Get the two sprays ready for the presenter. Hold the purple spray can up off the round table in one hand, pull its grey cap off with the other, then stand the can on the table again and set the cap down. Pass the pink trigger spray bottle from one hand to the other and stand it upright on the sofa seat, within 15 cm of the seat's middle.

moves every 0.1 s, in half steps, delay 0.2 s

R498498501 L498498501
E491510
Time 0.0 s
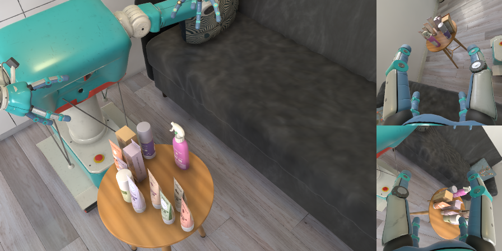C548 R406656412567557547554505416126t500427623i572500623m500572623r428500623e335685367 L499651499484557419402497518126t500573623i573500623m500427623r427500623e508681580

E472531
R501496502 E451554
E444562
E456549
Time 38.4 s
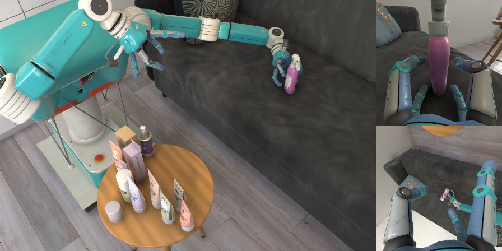C548 R474647440564576502497500600057t500465623i592500612m500535623r404500609e391637397 L589732515515523404433431473074t500544623i543500623m500456623r457500623e510704566

L488458567
L489444560
L492436549
L494444534499500498500
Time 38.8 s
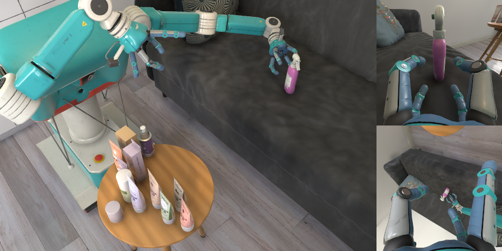C548 R474647440564576502497500600057t500465623i592500612m500535623r404500609e391637397 L587726528515523404433431473074t500544623i543500623m500456623r457500623e508701574

L497462518
L498478508
hold
hold
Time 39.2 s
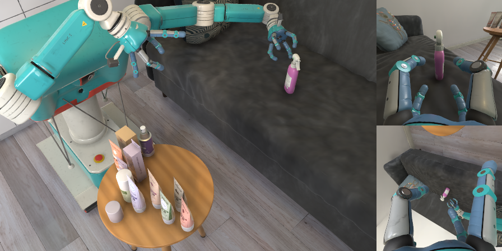C548 R474647440564576502497500600057t500465623i592500612m500535623r404500609e391637397 L586716536515523404433431473074t500544623i543500623m500456623r457500623e506695580

hold
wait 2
L501498502
hold
hold
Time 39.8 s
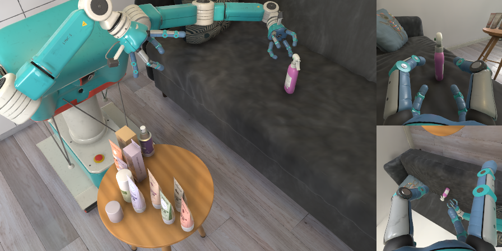C548 R474647440564576502497500600057t500465623i592500612m500535623r404500609e391637397 L586715536515523404433431473074t500544623i543500623m500456623r457500623e506695581

hold
hold
hold
L498498501
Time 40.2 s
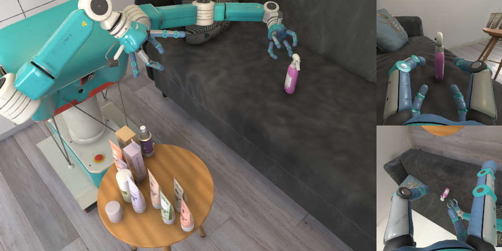C548 R474647440564576502497500600057t500465623i592500612m500535623r404500609e391637397 L586715536516523404433431473074t500544623i543500623m500456623r457500623e506695580

hold
hold
hold
hold
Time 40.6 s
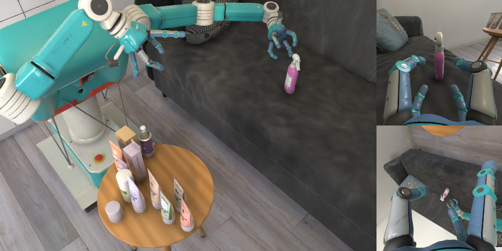C548 R474647440564576502497500600057t500465623i592500612m500535623r404500609e391637397 L586715536515523404433431473074t500544623i543500623m500456623r457500623e506695580

done
